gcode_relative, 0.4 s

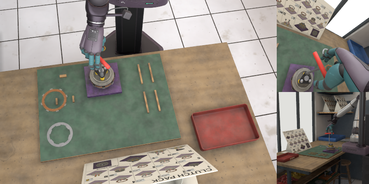R 497 -113 1053, -2 0 -100, 98 -22 -2, 66, tips 15 6 125, 24 87 125, 6 87 125, -10 40 66, -21 39 60. Base. Camera 1056 -9 1949, -42 4 -90, 0 100 4

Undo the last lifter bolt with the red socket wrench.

G91 G1 X2.8 Y-1.3 Z1.1 A-0.1 B-0.4 C34.3 S65.7
